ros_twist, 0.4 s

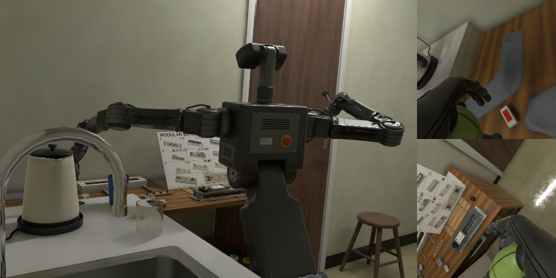R 238 -331 349, 14 95 -29, 50 -32 -81, 96, tips 15 -12 123, 21 106 124, 4 106 125, -13 107 122, -28 104 102. L 389 655 111, -2 -5 -100, 69 -73 2, 54, tips 15 -12 124, 23 -81 125, 6 -81 125, -10 -40 66, -21 -39 60. Base. Camera -1300 798 534, 91 -40 -14, -39 -92 6

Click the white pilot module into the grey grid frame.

right_twist: {linear: {x: 0.000, y: 0.000, z: 0.000}, angular: {x: 0.00, y: 0.00, z: 0.00}}
right_gripper: {position: 0.096}
right_thumb: {thumb_x: 0.000, thumb_y: 0.000, thumb_z: 0.000}
right_index: {index_x: 0.000, index_y: 0.000, index_z: 0.000}
right_middle: {middle_x: 0.000, middle_y: 0.000, middle_z: 0.000}
right_ring: {ring_x: 0.000, ring_y: 0.000, ring_z: 0.000}
right_little: {little_x: 0.000, little_y: 0.000, little_z: 0.000}
left_twist: {linear: {x: -0.019, y: 0.029, z: 0.002}, angular: {x: 0.10, y: -0.03, z: 0.15}}
left_gripper: {position: 0.054}
left_thumb: {thumb_x: 0.000, thumb_y: 0.000, thumb_z: 0.000}
left_index: {index_x: 0.000, index_y: 0.000, index_z: 0.000}
left_middle: {middle_x: 0.000, middle_y: 0.000, middle_z: 0.000}
left_ring: {ring_x: 0.000, ring_y: 0.000, ring_z: 0.000}
left_little: {little_x: 0.000, little_y: 0.000, little_z: 0.000}
cmd_vel: {linear: {x: 0.000, y: 0.000}, angular: {z: 0.000}}
